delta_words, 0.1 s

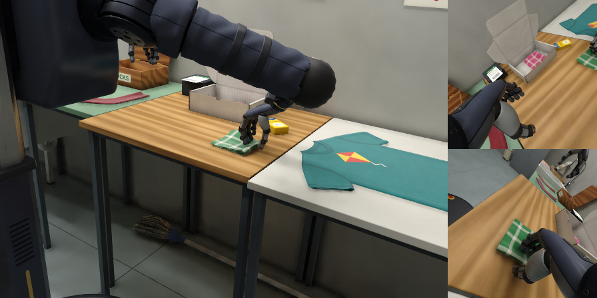R 112 421 1065, 0 100 0, -80 0 60, 36, tips 15 21 125, 21 73 125, 4 73 125, -13 73 122, -28 74 109. L -260 249 1345, 4 96 -27, -79 -14 -60, 66, tips 15 -6 124, 21 -87 125, 4 -87 125, -12 -88 122, -28 -90 109. Base. Camera 445, 2 39 92, 100 -6 0

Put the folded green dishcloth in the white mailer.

R right 1 down 13 near 1 tipaway 0t500500500m500500500r500500500l500500500 L right 0 open 1t500500500i500500500m500500500r500500500l500500500 B500500500
